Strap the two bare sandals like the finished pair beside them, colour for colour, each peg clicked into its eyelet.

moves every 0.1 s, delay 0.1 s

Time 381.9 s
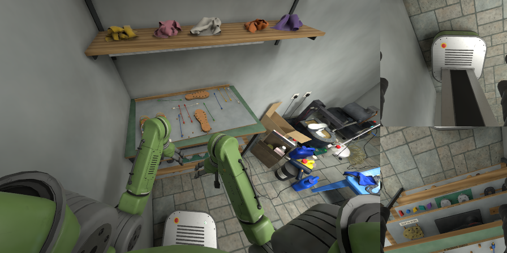C552 R527651303500600500400500506126t518426647i518574647m482574647r482426647e555616237 L473651321500600500600500494126t518574647i518426647m482426647r482574647e453616252

R500500499 L500500499
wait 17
R500500500500498500500 L499500501500499501500
R503501503502490498500 L493502509502492505500
R507503508504481496500e500508501 L486504518504483510500e502502506
R508504511505474495500 L481505525507477514500
R509504513506470494500 L479503529509474517500
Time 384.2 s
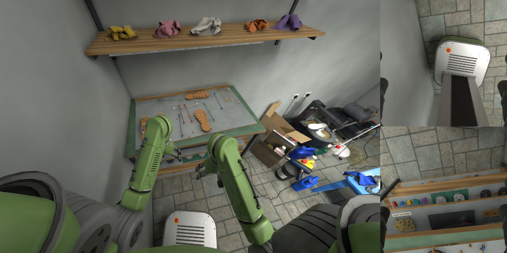C552 R529651306503600504401503488126t518426647i518574647m482574647r482426647e555617238 L469652326491600503599509510126t518574647i518426647m482426647r482574647e454615255

R509504515506467492500 L478499532512471518500
R509504516506466491500 L477495533515470518500
R508502518507464490500e500509500 L478489535518470519500e506504514
R507502519507462489500 L480484535519471519500
R506500520507461488500 L483478534521472518500
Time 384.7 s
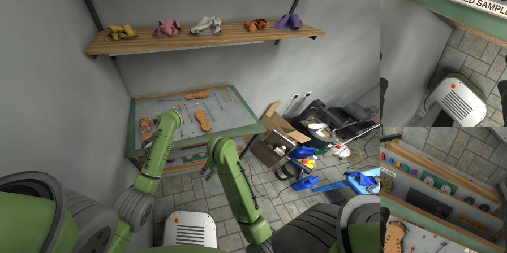C552 R533653315511598519427521435126t518426647i518574647m482574647r482426647e555620237 L457649343456589512574528561126t518574647i518426647m482426647r482574647e458617266

R505499521507460486500 L485474533524474517500
R504498523507460485500 L488471530525477516500
R502497523507460483500 L491469527524479515500
R501496523507461482500 L494469523522483514500
R499494523508461481500 L497472518519487511500
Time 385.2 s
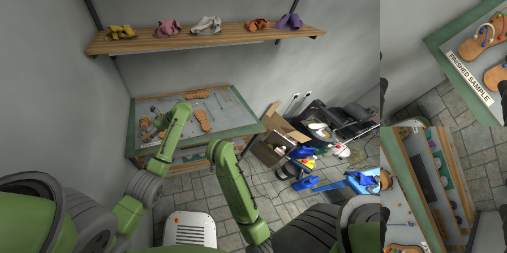C552 R536652327516590540496541409126t518426647i518574647m482574647r482426647e555623237 L449635360427566517533512594126t518574647i518426647m482426647r482574647e465616280

R497493523508462480500 L499482510512492507500
R496491522508463479500
R494490522508465478500 Le501512502
R493489521509467477500
R492489519509469477500
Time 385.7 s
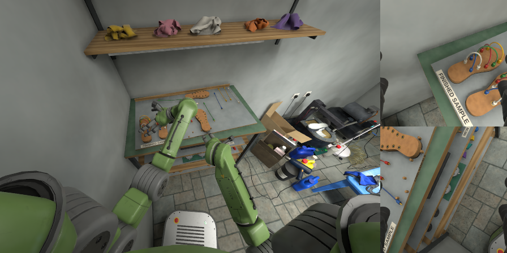C552 R534648341514578561566539436126t518426647i518574647m482574647r482426647e556624236 L449629364420557519523500597126t518574647i518426647m482426647r482574647e468615285

R492488518509471478500
R492488516509474479500
R492488514509476479500
R492488512508479480500
R493489510507482483500
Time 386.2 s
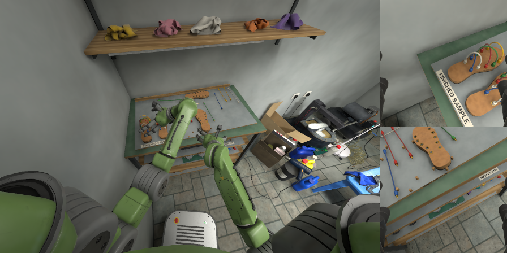C552 R529641350508563577597512481126t518426647i518574647m482574647r482426647e556625235 L449629364420557519523501597126t518574647i518426647m482426647r482574647e468616285

R495492506505489490500
hold
hold
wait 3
R500499498 L499499498
hold
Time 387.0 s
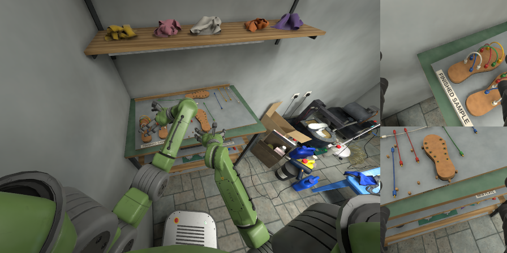C552 R528639353505558582600500494126t518426647i518574647m482574647r482426647e556625235 L449629364420557519523501597126t518574647i518426647m482426647r482574647e468616285

hold
hold
B501499501
B506495503
B513489506
B520484509
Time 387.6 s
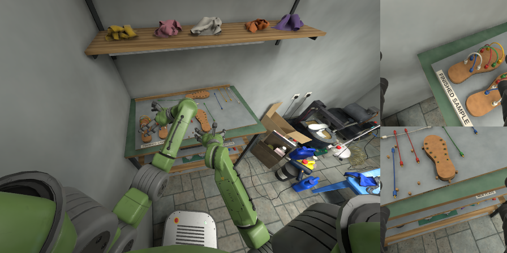C551 R528639353505557582600500494126t518426647i518574647m482574647r482426647e557625235 L449629364420557519523500597126t518574647i518426647m482426647r482574647e469616285

B527478512
B534473515
B539469518
B544465520
B548462522
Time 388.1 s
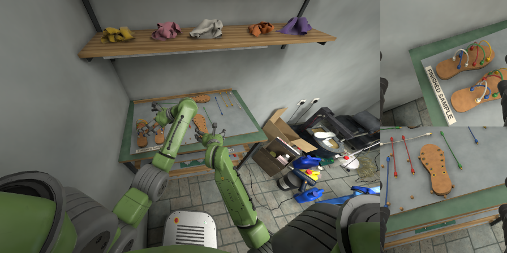C552 R528639353505558582600500494126t518426647i518574647m482574647r482426647e555625233 L449629364420557519523501597126t518574647i518426647m482426647r482574647e467616283

B552459524
B555457526
B557455526
B558455526
B558454526
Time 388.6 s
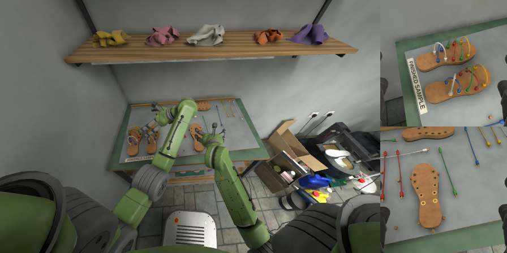C552 R528639353505558582600500494126t518426647i518574647m482574647r482426647e554625232 L449629364420557519523501597126t518574647i518426647m482426647r482574647e466616283

B557455527
B555456526
B553458524
B550461522
B546464521
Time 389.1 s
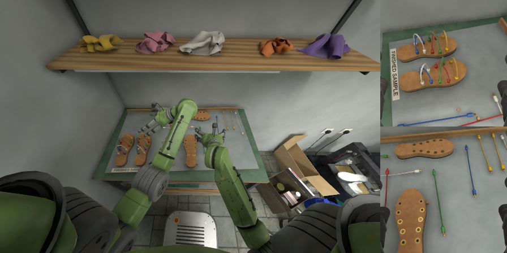C552 R528639352505558581600500494126t518426647i518574647m482574647r482426647e554625231 L448629363420557519523501597126t518574647i518426647m482426647r482574647e466616282

B540468519
B535472516
B529477513
B522482510
B515488507
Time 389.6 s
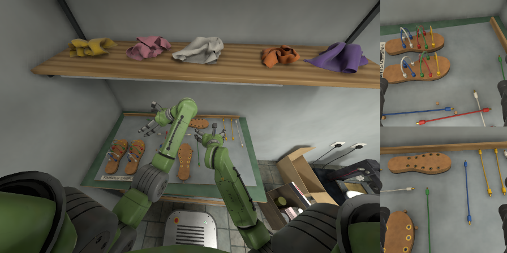C552 R527639352505558581600500494126t518426647i518574647m482574647r482426647e555625232 L448629363420557519523501597126t518574647i518426647m482426647r482574647e466616282

B508494504
hold
hold
hold
hold
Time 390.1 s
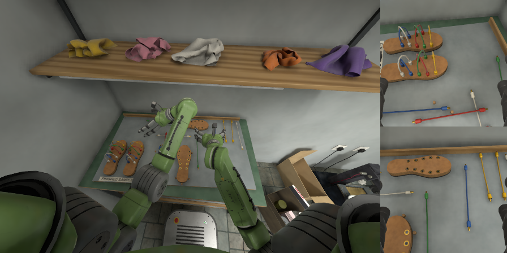C552 R528639352505558582600500494126t518426647i518574647m482574647r482426647e557625234 L449629363420557519523501597126t518574647i518426647m482426647r482574647e468616284

hold
hold
hold
Le500506500
hold
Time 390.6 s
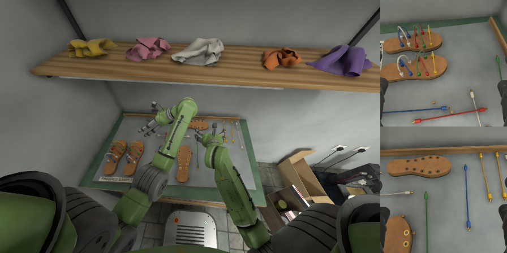C552 R528639352505558581600500494126t518426647i518574647m482574647r482426647e556625234 L448629363420557519523501597126t518574647i518426647m482426647r482574647e468616284

hold
L500499498500504499500
L502498498499509498500
L504496497499516498500
L505494496499523497500
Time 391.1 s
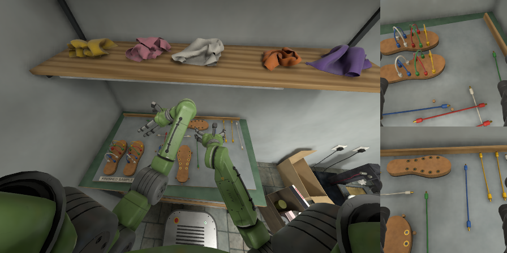C552 R528639352505558581600500494126t518426647i518574647m482574647r482426647e556625234 L449628363423559525532501595126t518574647i518426647m482426647r482574647e468618283

L506493493499528497500
L507492492500529498500
L508492492501529499500
L508492493501529500500
L508493494502529501500
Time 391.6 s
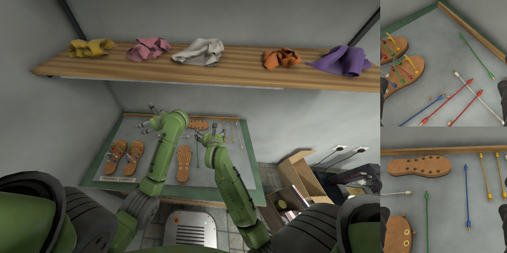C552 R528639353505558582600500494126t518426647i518574647m482574647r482426647e557625235 L454625362446561558573500568126t518574647i518426647m482426647r482574647e461625267

L508494495503526502500
L506495495503520502500
L504496496502513501500
L502498498501506500500
L501500499501502500500
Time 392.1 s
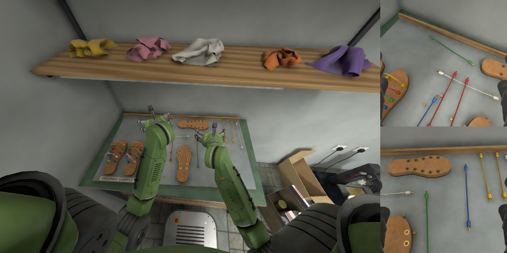C552 R528639353505558582600500494126t518426647i518574647m482574647r482426647e557625235 L458622360469558576593500538126t518574647i518426647m482426647r482574647e454630254

hold
hold
R500500499
R500504499e500505500 L500504499e500504501
R500511499e500512500 L500511499e500512501
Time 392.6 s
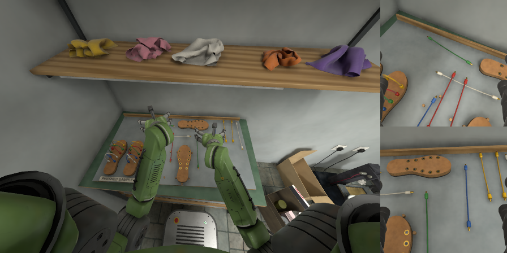C552 R528639353505558582600500494126t518426647i518574647m482574647r482426647e557625235 L458622360470557576593500537126t518574647i518426647m482426647r482574647e454630253

R500519499e500519500 L500520499e500519500
R500525499e500523499 L500525500e500523499
R500528500e500525499 L500528500e499525498
R500526500e500524500 L500525499e500525499
R500523499e500523500 L500523498e500524500
